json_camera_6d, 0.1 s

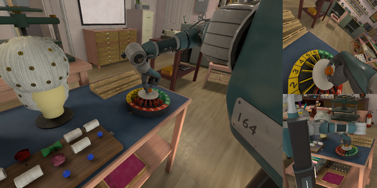R 36 -27 697, -4 87 50, 73 -32 61, 10, tips 4 28 123, 19 61 125, 7 45 63, -10 43 56, -22 42 51. Base. Camera 414, 4 -87 -50
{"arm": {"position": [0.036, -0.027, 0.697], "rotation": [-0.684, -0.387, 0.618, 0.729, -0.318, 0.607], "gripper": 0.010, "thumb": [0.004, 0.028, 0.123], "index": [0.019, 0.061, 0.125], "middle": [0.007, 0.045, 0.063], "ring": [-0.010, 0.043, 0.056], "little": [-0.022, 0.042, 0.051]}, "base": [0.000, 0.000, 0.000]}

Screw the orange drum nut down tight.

{"arm": {"position": [0.038, -0.028, 0.695], "rotation": [-0.842, -0.305, 0.446, 0.538, -0.397, 0.744], "gripper": 0.000, "thumb": [0.024, 0.047, 0.117], "index": [0.018, 0.042, 0.118], "middle": [0.007, 0.045, 0.063], "ring": [-0.010, 0.044, 0.055], "little": [-0.022, 0.042, 0.051]}, "base": [0.000, 0.000, -0.001]}
